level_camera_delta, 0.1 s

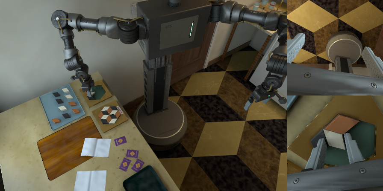R -385 1075 842, 0 100 0, -3 0 100, 35. L 580 902 611, 0 100 0, -94 0 -34, 110. Base. Camera 1108, -2 80 60, 100 2 0

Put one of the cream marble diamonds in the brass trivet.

R500499500500500500509 L500500500 B500500500
